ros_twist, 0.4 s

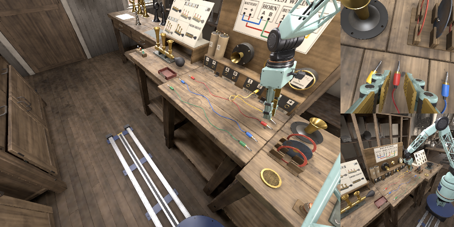R 667 -51 85, -17 -30 -94, -87 49 0, 30. Camera 52 239 603, 61 25 -75, 37 -93 0

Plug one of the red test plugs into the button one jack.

twist: {linear: {x: -0.003, y: 0.000, z: -0.100}, angular: {x: -0.02, y: -0.01, z: -0.02}}
gripper: {position: 0.030}
